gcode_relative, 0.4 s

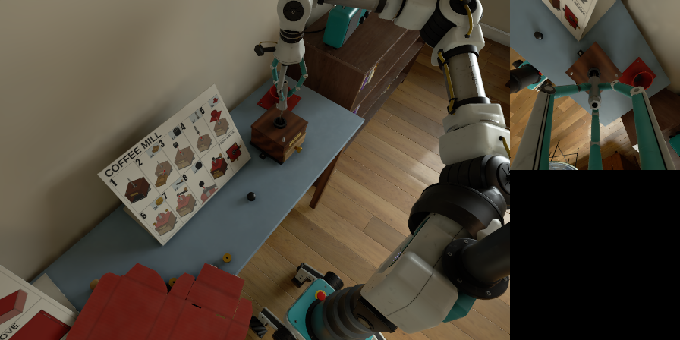R 572 -244 241, 0 -2 -100, 41 -91 2, 14, tips 0 -14 198, 11 7 199, -11 7 199. Base. Camera 150 319 919, 36 -39 -85, -70 -72 3

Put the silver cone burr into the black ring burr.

G91 G1 X-0.6 Y0.6 Z-49.1 A0.0 B0.1 C-1.1 S11.2
